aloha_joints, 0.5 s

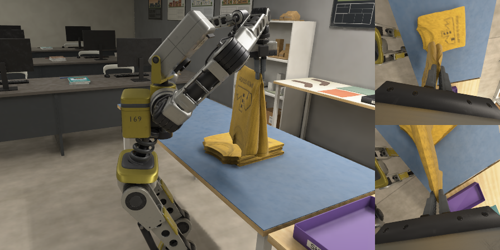R joints 142 26 -101 81 -50 107 -34, 394 -119 451, 10 0 -99, 99 1 10, 8. L joints 155 23 -121 82 -38 98 138, 392 122 449, 11 0 -99, 99 0 11, 8. Torso joints 377. Base. Camera -17 -1235 646, 12 94 -32, 99 -12 3
[2.711, 0.401, -2.109, 1.437, -0.664, 1.705, 2.402, 0.07, 2.484, 0.462, -1.756, 1.413, -0.876, 1.866, -0.589, 0.07, 0.377, 0.000, 0.000, 0.000]

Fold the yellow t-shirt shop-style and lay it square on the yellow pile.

[2.711, 0.399, -2.109, 1.435, -0.664, 1.706, 2.402, 0.07, 2.484, 0.463, -1.755, 1.414, -0.877, 1.865, -0.590, 0.07, 0.377, 0.024, 0.003, 0.255]
